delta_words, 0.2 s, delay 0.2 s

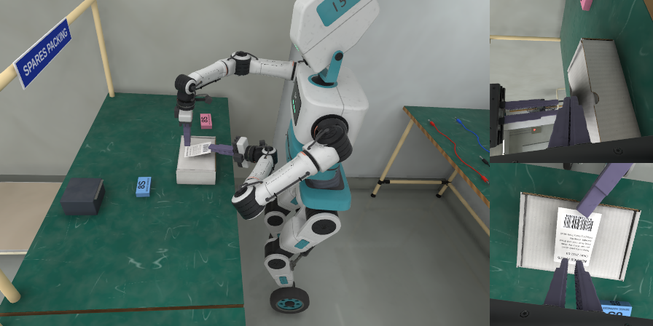R -162 799 1044, 0 100 0, 7 0 -100, 13. L -58 820 1041, -88 24 41, 28 96 2, 0. Base. Camera 927, 6 65 76, 100 -10 0

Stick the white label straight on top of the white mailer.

R right 3 down 36 tipaway 0 L left 1 down 9 tipright 2
